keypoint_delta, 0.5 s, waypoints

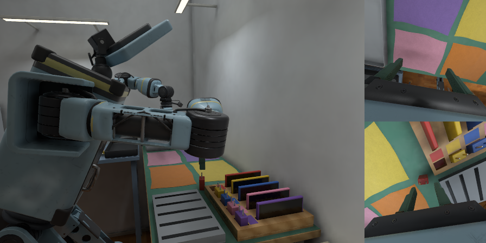R 67 271 754, 0 100 0, -3 0 -100, 45. L -91 193 1153, 0 100 0, 20 0 -98, 110. Base. Camera 1176, 0 13 99, 100 3 0

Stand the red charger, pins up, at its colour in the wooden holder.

R497548507501499506498500497 L500500500 B500500500
